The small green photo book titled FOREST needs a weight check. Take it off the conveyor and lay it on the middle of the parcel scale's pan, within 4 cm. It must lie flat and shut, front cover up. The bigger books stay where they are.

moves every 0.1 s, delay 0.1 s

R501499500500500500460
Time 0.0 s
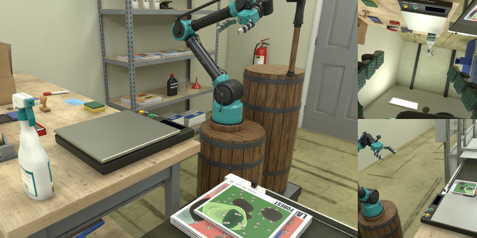C520 R554518577427544448558501419116

R501503494499500498460
R500509484498500496460
R500515472497500493500
R500521462496500489460
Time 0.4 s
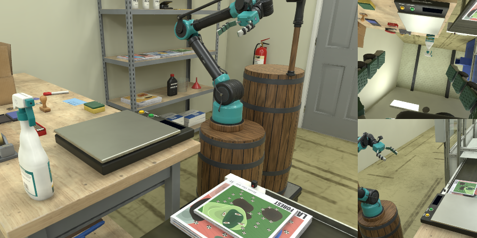C520 R554521573428546447558497418109

R500525456495501487460
R500528452495501486460
R500529448495500485460
R500530445495501485460
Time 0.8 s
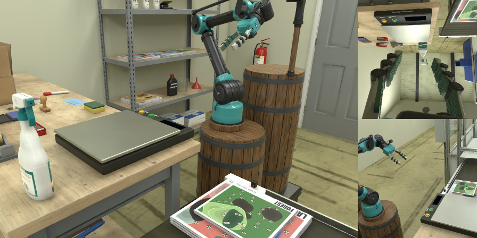C520 R553533553437555446554481418054

R500531444495502484460
R500532444496503484468
R499531445496503485500
R499531445496504486500
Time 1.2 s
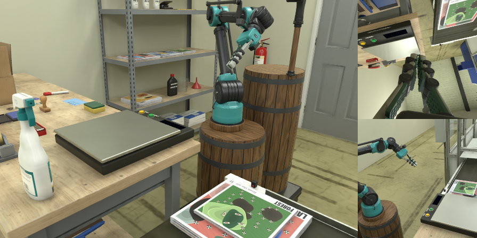C520 R552547529448565445544465417000

R499531445497505486500
R499532444497506487500
R499532444497507487500
R498531445496508487500
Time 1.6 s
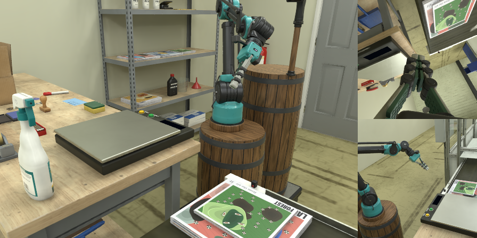C520 R552561505456572446529454416000

R498531444496509488500
R498531444496509489500
R499532445496510489500
R498531446496510489500
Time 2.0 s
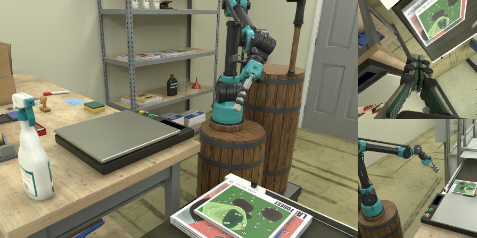C520 R551575481462576447509446416000

R498531445496511490500
R498531445495511490500
R498531445495511491500
R498531446495512491500
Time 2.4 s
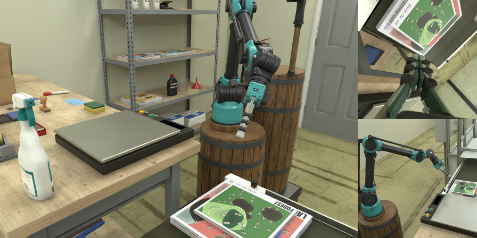C520 R550589457464578448486441420000

R498531448495511491500
R498530453495510492500
R498529460496508493500
R499527469497506494500
